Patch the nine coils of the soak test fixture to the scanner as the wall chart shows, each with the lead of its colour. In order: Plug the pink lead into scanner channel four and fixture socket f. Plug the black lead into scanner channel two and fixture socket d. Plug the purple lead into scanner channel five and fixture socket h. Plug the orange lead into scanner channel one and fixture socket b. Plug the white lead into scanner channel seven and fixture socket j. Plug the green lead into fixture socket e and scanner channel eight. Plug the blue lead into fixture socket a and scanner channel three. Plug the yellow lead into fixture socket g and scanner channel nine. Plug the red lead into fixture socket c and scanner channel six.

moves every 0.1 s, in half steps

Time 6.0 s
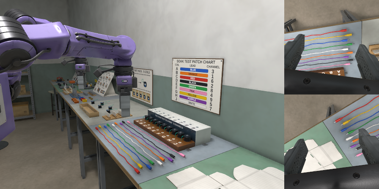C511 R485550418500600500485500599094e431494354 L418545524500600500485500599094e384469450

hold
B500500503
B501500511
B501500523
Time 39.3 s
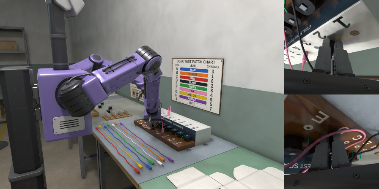C511 R518606532506582557401500511010e506505439 L530592570552581474544500590010e426511574

hold
hold
hold
hold
R500496500501500498514 L500498500500500500514
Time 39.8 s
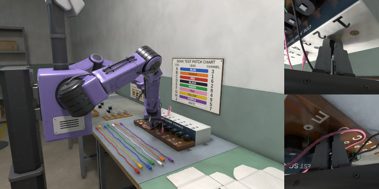C511 R518606532506582557401500511010e506505438 L530592570552582474544501590012e426511573

hold
hold
hold
R499500497 L498500499
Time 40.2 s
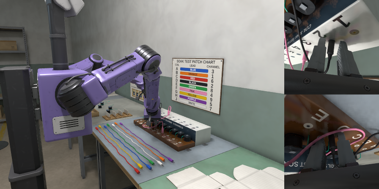C511 R518606532507582557401501511024e506505439 L530591570552582474544501590024e426511573

R500488496 L497488501
R499472490 L493472501
R499448481494498499500 L485448503504500505500
R500430470488496498500 L473432503509504509500
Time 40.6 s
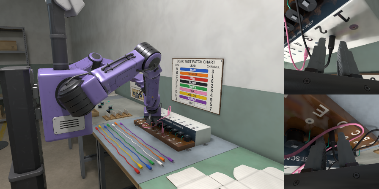C511 R518603531507582557401501511024e506502437 L530588570551582474544501590024e425509573

R504426452475492495500 L461430501517508519500e480440482
R509434434466490495500e513472443 L446440498525512525500
R510450419458488493500e507474449 L437458495530512532500
R515462410455486491500 L430474494534514534500
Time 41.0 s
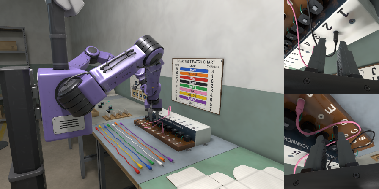C511 R520591521507590542400505505024e507497428 L521578570539590483549495587024e422499570

R515472406450484491500 L426492494534514537500
R517482402450484491500 L427504492534514537500
R515490401450486491500 L426520494534514537500
R516498399450486491500 L429532493533514539500
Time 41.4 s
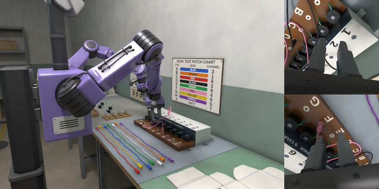C511 R522588506509598519401510495024e506493424 L510578569521598498557490582024e422491564

R517504398448486490500e488484500 L430540494533514539500
R520508397448484490508 L431542492534516537508
R520510397448484490500 L431542492534516537500
R519510399451484489500 L431542492533516536500
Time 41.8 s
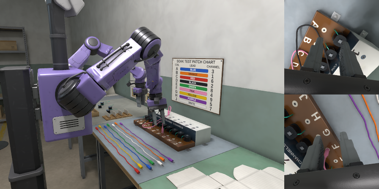C511 R525589491514599494402512484032e504490424 L500585568502599515566488574032e427486556

R517510398451486489500 L431540492533514536500
R517514398451486489500 L430538494533514536500
R517518398448486490500e487498523 L430534491534514537500
R519520399448486490500 L427530492534514537500
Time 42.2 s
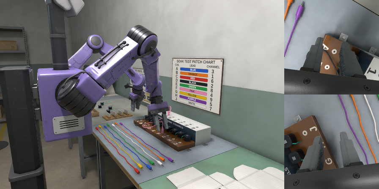C511 R527591475520593470404512473032e502488426 L489591567485593533573489567032e434483547

R518522400448486490500 L426528489534514537500e544500437
R517524402451486489500 L425526491533514536500e544504437
R517524402451486489500 L425526491533514536500e546510436
R516524404451486489500 L424526493533516536500e549516431
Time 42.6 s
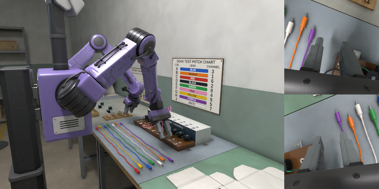C511 R530595462527583451407509464032e500490431 L479594566473583548579491560032e441484537

R516526408451484489500 L429528493534516537500e555526430
R514530416453484490500 L436530492533516536500e557538433
R511536435456486492500 L451536494530512532500e557550451
R508540456463490493500 L466542495526510528500e553558474
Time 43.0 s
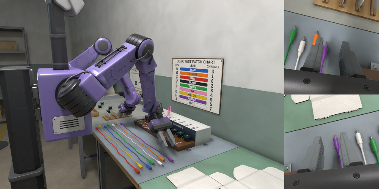C511 R532600447536565433411503454032e499494438 L468600565462565566586498552032e449488526

R504538477473492494500 L481540497519508520500e540554497
R500532491484496496500 L494532499e527542508
R499520497492498498500 L498520499e515526510
hold
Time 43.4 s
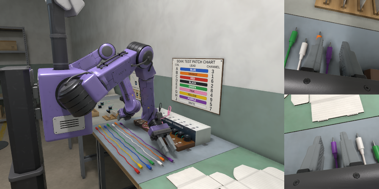C511 R532605445539557428412500452032e499500444 L466605564460558571587500549032e454496526

L498504499502500501500
hold
hold
hold
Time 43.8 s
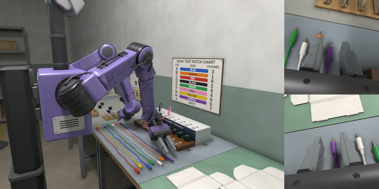C511 R532605445539557428412500452032e499501445 L466605564460557571587500549032e455496526

R502514501500498500487 L501514503500500500487
R502530501 L501528503
R502540501 L501538503
R502542501 L499538502
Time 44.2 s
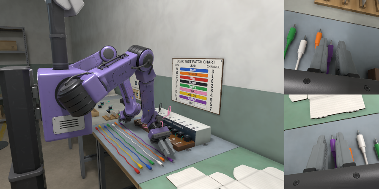C511 R532608445539557428412500452019e500503446 L466608565460557571587500549019e456499526

R502532501 L500530500
R500522500 L498522499
L500512500
hold
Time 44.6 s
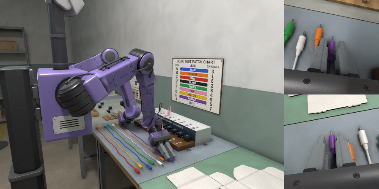C511 R533612445540557428413500452019e500507448 L466612565460557571587500549019e458502526

R500502500
hold
R500500500500500500481 L500500500500502500481
hold
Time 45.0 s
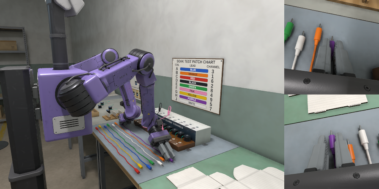C511 R533613445540557428413500452010e500507448 L466612565460557571587500549010e458502526

hold
hold
R499494502 L501494498
R498486504 L502486496498500499500
R495470509506502501500e498472483 L507468492496498495500
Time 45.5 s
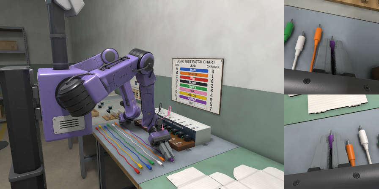C511 R533612446540557428413500451010e500506448 L466612565460557572588500548010e458502526

R494452515512504502500e499452468 L514450487491496491500
R496438523523508504500 L531438481485492482500
R501434532533510507500 L553432474477490476500e446434536
R505438541541512509500 L574434470472486468500e443442546
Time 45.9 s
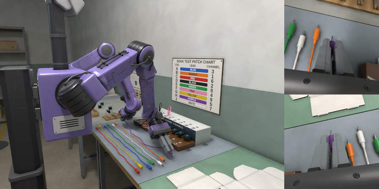C511 R532604449537564433411503454010e500498442 L470604562463565566586497551010e452493528

R509444546547514510500 L591438468466486466500
R511448550549514511500 L600442468466484463500
R513450551551516512500 L604444468464484462500
R513452551551516512500 L606444469466486463500
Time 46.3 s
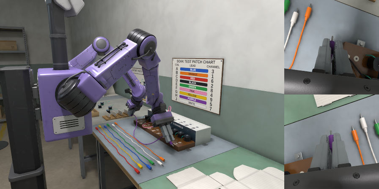C511 R533597455530579447408508461010e502490429 L482596558470580553581492558010e445487536

R513452551552516510500 L606444469466486463500
R514454549550516509500e516486413 L604446468466486463500
R514456549550514509500e517492416 L604446468464484462500
R513464551549514511500 L602448467464484462500
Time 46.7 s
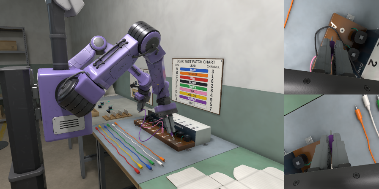C511 R536588464520593471404512473010e504487416 L501586552485593532573488567010e441486542

R514472553551514512500 L604448468464484462500
R514484553551516512500 L601450469464486462500
R515490556552516510500 L602452472465486460500
R515496556552516510500 L601454469465484460500
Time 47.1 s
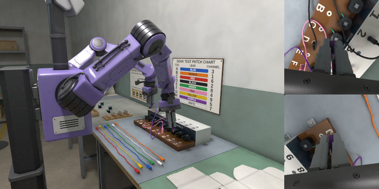C511 R538585472513599495402512485010e507488406 L516578547503599513565488575010e439488547

R515498556552514510500 L601454469467484461500e501528530
R513502555552514510500 L601462469466484463500e507534529
R514508553552516510500 L601472469466484463500
R513514551550516509500 L601490469464486462500
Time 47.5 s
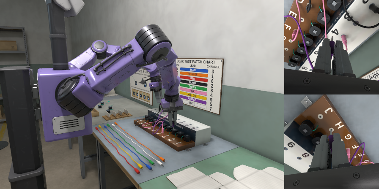C511 R540585481509597521401510496010e510493399 L532572542522597496556491582010e440493551

R512522548549516511500 L598508472464484462500
R511532542549514511500e528558458 L585526474464486462500
R509544530547514510500e528566454 L566542479467486464500
R506554517541512509500e525564459 L543554487472488468500
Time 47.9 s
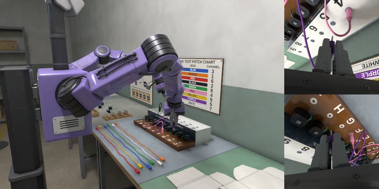C511 R542589488506589545400504506010e514501393 L546574538541589481548497587010e443500554

R503562506533510507500 L522564494479490475500
R500558500521506503500 L505562498486494483500
R498550499 L498552499
R498534499504502500500 L497536501
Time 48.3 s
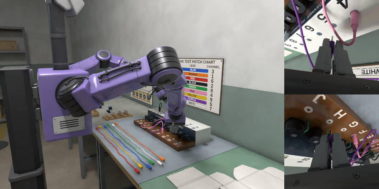C511 R543598488506582557401501510010e517508389 L549583537552582474544500590010e443506559

hold
hold
hold
R500500500
hold
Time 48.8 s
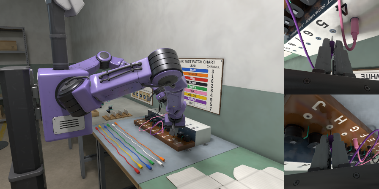C511 R542601488507582558401500511010e517509390 L549586537552581474544500590010e443508559

hold
R502502501 L500506500
R502506501 L498512499
R502510501 L498516499
R500512500 L500516500
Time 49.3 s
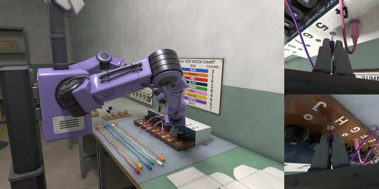C511 R543602488506582558401500511010e517510390 L548587537552581474544500590010e443508559

R500516500 L500518500
R500520500 L500520500
R500526500 L500526500
R500532500 L500534500
